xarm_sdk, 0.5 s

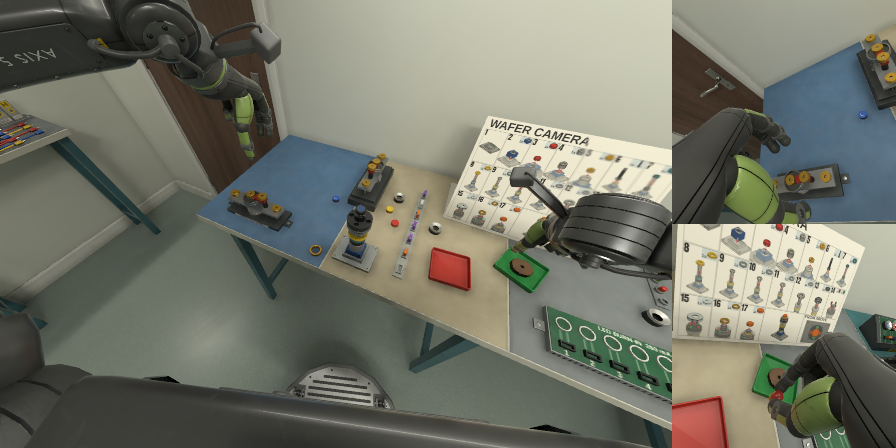R 388 -339 171, 18 5 -98, 60 -79 7, 1, tips 15 35 124, 16 57 125, 7 45 62, -10 43 56, -22 41 51. L 482 198 313, 0 0 -100, -100 1 0, 63, tips 15 -7 125, 24 -85 126, 6 -86 126, -10 -41 66, -22 -39 60. Base. Head 6 50. Camera 98 7 545, 63 6 -77, 10 -99 0
right.set_servo_cartesian([388.1, -338.6, 171.0, 176.0, -9.8, 38.0])
right.set_gripper_position(5)
right.move_thumb(15.2, 35.4, 123.7)
right.move_index(16.0, 57.1, 124.9)
right.move_middle(6.6, 44.9, 62.4)
right.move_ring(-10.3, 43.2, 55.8)
right.move_little(-21.9, 41.5, 51.1)
left.set_servo_cartesian([481.8, 198.2, 313.3, 179.8, 0.1, -90.3])
left.set_gripper_position(561)
left.move_thumb(15.3, -7.3, 124.5)
left.move_index(23.9, -85.5, 125.6)
left.move_middle(6.2, -85.9, 125.6)
left.move_ring(-9.8, -40.5, 65.6)
left.move_little(-21.7, -38.7, 59.7)
base.move(0.0, 0.0, 0.0)
head.move(5.8, 50.4)

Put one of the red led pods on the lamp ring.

right.set_servo_cartesian([395.0, -209.6, 196.2, 177.2, -14.6, 55.3])
right.set_gripper_position(2)
right.move_thumb(16.3, 45.5, 120.7)
right.move_index(17.9, 47.7, 122.1)
right.move_middle(6.6, 44.9, 62.3)
right.move_ring(-10.5, 43.5, 55.4)
right.move_little(-21.5, 41.5, 51.3)
left.set_servo_cartesian([481.6, 198.5, 313.4, 179.8, 0.0, -90.3])
left.set_gripper_position(559)
left.move_thumb(15.0, -7.1, 124.5)
left.move_index(23.9, -85.3, 125.6)
left.move_middle(6.2, -85.8, 125.7)
left.move_ring(-9.8, -40.4, 65.2)
left.move_little(-21.5, -38.8, 59.8)
